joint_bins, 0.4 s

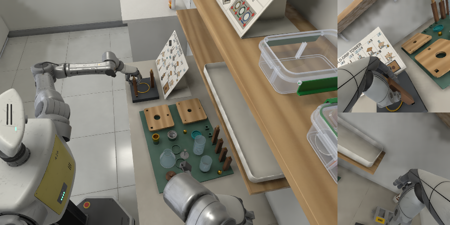R joints 93 58 -48 87 -106 96 -135, 657 -169 529, 0 0 -100, 100 0 0, 104, tips 9 -10 133, 25 112 135, 7 113 135, -11 113 131. L joints -50 63 39 112 72 -45 5, 308 729 157, 7 1 -100, -97 -23 -7, 17, tips 16 -34 134, 26 -67 135, 7 -67 135, -11 -46 60. Torso joints 796. Base. Camera 510 -341 1200, 1 62 -78, 100 -1 0

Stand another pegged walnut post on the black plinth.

128 128 128 128 128 128 128 255 128 128 128 128 128 128 128 128 128 128 128 128 128 128 127 127 128 129 128 5 128 128 128 128 128 128 128 128 128 128 128 128 128 128 128 128
